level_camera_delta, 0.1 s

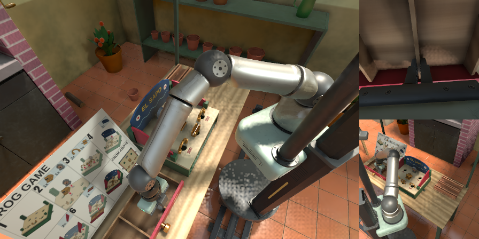R -77 731 180, 15 98 -8, 48 0 88, 5. Base. Camera 752, -1 78 63, 100 1 0

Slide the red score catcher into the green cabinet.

R500492500500500500495
